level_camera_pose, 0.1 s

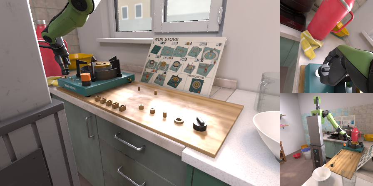R -415 193 881, 11 99 6, -30 -2 95, 32, tips 15 22 124, 24 69 125, 5 69 125, -10 43 56. Base. Camera 1097, -1 35 94, 100 2 0
R396548470511599506470498595032t500500500i500500500m500500500r500500500 B500500500

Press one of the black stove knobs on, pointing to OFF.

R396548470511599506469498595017t501522494i500491498m500488496
